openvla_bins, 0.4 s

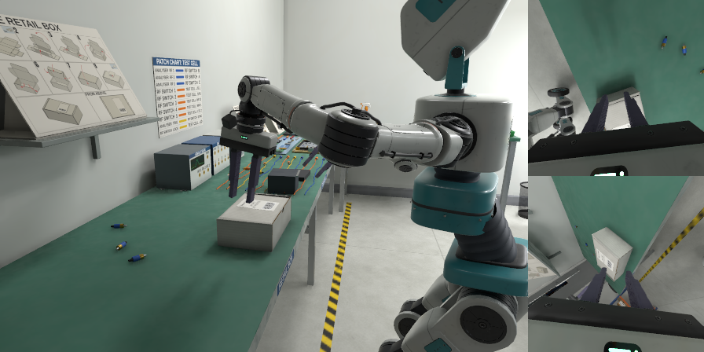R 161 -26 1239, -64 67 -38, 74 67 -5, 45. L -56 47 937, -13 93 33, -90 -25 35, 37. Base. Camera 461, -1 -96 -26

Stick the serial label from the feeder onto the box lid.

128 128 128 128 128 128 90 123 130 195 135 120 102 26 128 128 128
